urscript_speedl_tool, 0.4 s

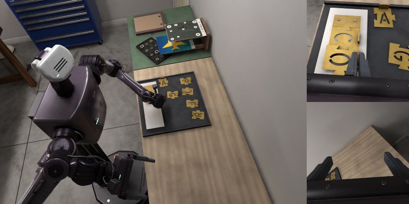R -102 762 218, 80 60 4, -27 42 -86, 110. L -111 1242 897, -13 72 68, 99 5 14, 3. Base. Camera 2194, -9 82 57, 99 10 0

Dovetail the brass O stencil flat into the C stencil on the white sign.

speedl(in_tool([0.000, 0.000, 0.000, 0.00, 0.00, 0.00]), a=5) # right
rq_move(0) # right
speedl(in_tool([-0.006, 0.003, 0.006, 0.00, 0.00, 0.00]), a=5) # left
rq_move(254) # left
set_base([0.000, 0.000, 0.000])
